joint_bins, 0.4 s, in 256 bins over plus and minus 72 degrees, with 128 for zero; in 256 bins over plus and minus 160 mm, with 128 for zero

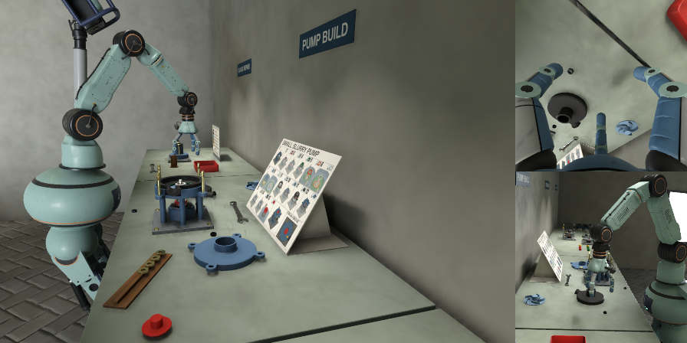R joints -27 22 109 -2 45 23, 407 216 1007, 0 1 -100, 99 10 0, 110, tips 0 -69 147, 52 30 147, -52 30 147. Torso joints 312. Base. Camera 293 -1405 1258, 27 94 -22, 96 -28 1

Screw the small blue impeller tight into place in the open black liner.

142 139 112 130 132 107 143 128 137 127 119 123 128 137 123 128 128 128 128 128
